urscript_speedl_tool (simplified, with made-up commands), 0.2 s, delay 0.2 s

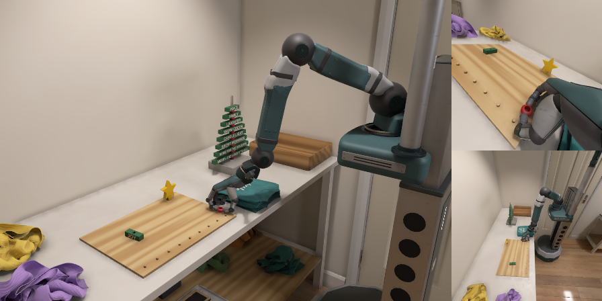R -21 613 1114, -15 92 -35, -92 -1 39, 9, tips 18 29 106, 18 63 108, 6 44 68. Base. Camera 1371, 0 33 94, 100 0 0

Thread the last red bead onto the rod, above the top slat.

speedl(in_tool([-0.017, 0.021, -0.100, 0.00, 0.01, 0.15]), a=5)
rq_move(236)
set_thumb([0.000, 0.000, 0.000])
set_index([0.000, 0.000, 0.000])
set_middle([0.000, 0.000, 0.000])
set_base([0.000, 0.000, 0.00])
